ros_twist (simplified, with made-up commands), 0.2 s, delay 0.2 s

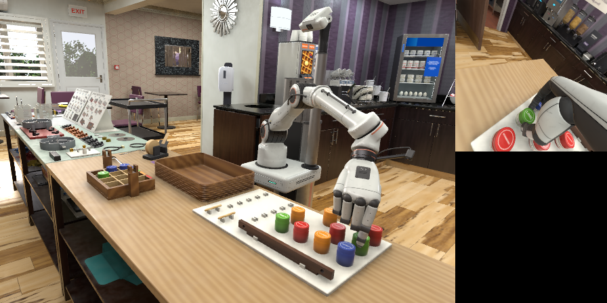R 541 668 842, -1 0 -100, 93 36 -1, 19, tips 21 39 176, 21 97 178, 9 62 98, -14 57 88, -30 57 79. Base. Camera 1314 938 1248, -68 -69 -25, -72 70 3

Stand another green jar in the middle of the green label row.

twist: {linear: {x: 0.002, y: 0.000, z: 0.101}, angular: {x: 0.00, y: 0.00, z: 0.00}}
gripper: {position: 0.004}
thumb: {thumb_x: 0.000, thumb_y: 0.000, thumb_z: 0.000}
index: {index_x: 0.000, index_y: 0.000, index_z: 0.000}
middle: {middle_x: 0.000, middle_y: 0.000, middle_z: -0.010}
ring: {ring_x: 0.001, ring_y: 0.001, ring_z: -0.010}
little: {little_x: -0.001, little_y: 0.003, little_z: -0.008}
cmd_vel: {linear: {x: 0.000, y: 0.000}, angular: {z: 0.00}}
